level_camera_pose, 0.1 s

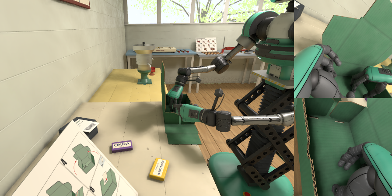R 169 451 887, 4 100 6, -65 7 -76, 36, tips 15 21 125, 24 72 125, 6 73 125, -10 40 66, -21 39 60. L 176 353 721, 2 27 96, 100 8 -4, 37, tips 15 -9 118, 15 -80 113, 6 -43 74, -10 -40 67, -22 -39 60. Base. Camera 470, -1 40 92, 100 1 0
R542613472504600506435507424036t500500500i500500500m500500500r500500500l500500500 L544588430502527596600508496037t500500500i500500500m500500500r500500500l500500500 B500500500

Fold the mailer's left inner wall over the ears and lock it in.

R543618472507599508435511425054i503525500m499510503r500500499 L544587425503542591599512491031t500495491i501502495l501500500
